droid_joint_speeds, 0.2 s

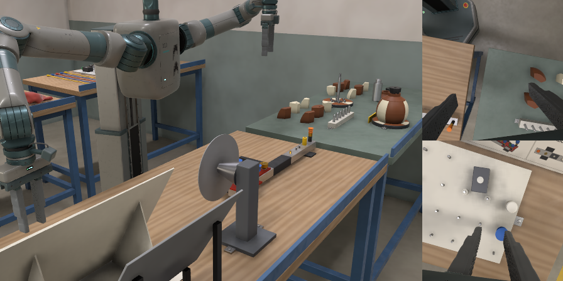R joints 59 119 -96 83 -68 60 -33, 113 -853 103, 0 1 -100, -18 -98 -1, 40. L joints 112 68 -83 120 -68 109 -123, 446 375 371, 0 0 -100, 0 100 0, 128. Torso joints 767. Base. Camera 830 -1605 648, -30 89 -33, 95 31 -1

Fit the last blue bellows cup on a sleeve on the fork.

[0.12, -0.12, -0.31, -0.25, 0.13, -0.14, -0.23, 0.69, 0.00, 0.00, 0.00, 0.00, 0.00, 0.00, 0.00, 0.00, 0.000, 0.000, 0.000, 0.00]
